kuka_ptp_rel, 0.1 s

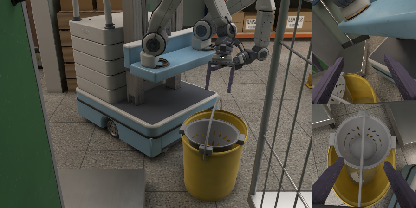R joints -36 19 134 -46 43 -39, 577 -117 437, 21 -45 -87, -92 -40 -2, 80. L joints 10 44 136 49 76 -25, 444 35 452, -50 -83 -24, -72 55 -41, 80. Torso joints 192. Camera 1209 -1100 925, -64 63 -44, 71 71 -1

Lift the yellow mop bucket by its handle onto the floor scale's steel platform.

; hold
